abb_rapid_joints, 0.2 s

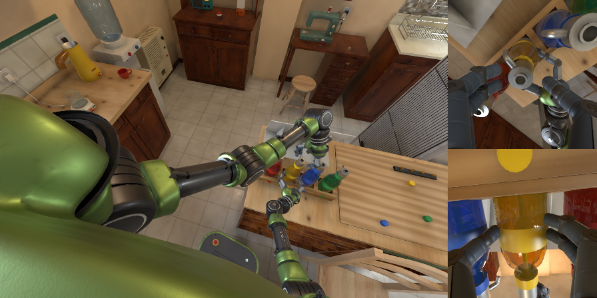R joints -25 -4 67 -98 -56 19, 582 -130 104, 97 16 -20, -16 99 0, 54, tips 0 -36 145, 12 34 146, -12 37 146. L joints -29 45 51 37 -100 87, 609 -132 254, 4 5 -100, -60 -80 -6, 52, tips 0 35 145, 12 -35 147, -12 -34 147. Torso joints 824. Base. Camera 96 30 965, 47 24 -85, 45 -89 0
T_ROB_R: MoveAbsJ [-24.9,-3.8,66.6,-98.2,-56.1,19.5], vmax, fine, tool0;
T_ROB_R: g_MoveTo 54.3;
T_ROB_R: Set_thumb [0.0,-36.0,145.1];
T_ROB_R: Set_index [11.5,34.0,145.5];
T_ROB_R: Set_middle [-11.5,36.9,146.4];
T_ROB_L: MoveAbsJ [-28.7,45.4,51.4,36.8,-100.0,87.4], vmax, fine, tool0;
T_ROB_L: g_MoveTo 52.3;
T_ROB_L: Set_thumb [0.0,34.9,145.0];
T_ROB_L: Set_index [11.5,-34.8,147.0];
T_ROB_L: Set_middle [-11.5,-34.2,146.6];
Set_torso [823.5];
Set_base [0.0,0.0,0.0];

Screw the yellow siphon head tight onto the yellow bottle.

T_ROB_R: MoveAbsJ [-24.9,-3.6,66.5,-98.1,-56.2,19.7], vmax, fine, tool0;
T_ROB_R: g_MoveTo 39.4;
T_ROB_R: Set_thumb [0.0,-7.2,137.5];
T_ROB_R: Set_index [11.5,9.8,139.6];
T_ROB_R: Set_middle [-11.5,11.2,139.6];
T_ROB_L: MoveAbsJ [-28.6,43.0,57.1,36.7,-96.2,98.2], vmax, fine, tool0;
T_ROB_L: g_MoveTo 52.7;
T_ROB_L: Set_thumb [0.0,36.0,145.0];
T_ROB_L: Set_index [11.5,-34.4,146.9];
T_ROB_L: Set_middle [-11.5,-33.9,146.6];
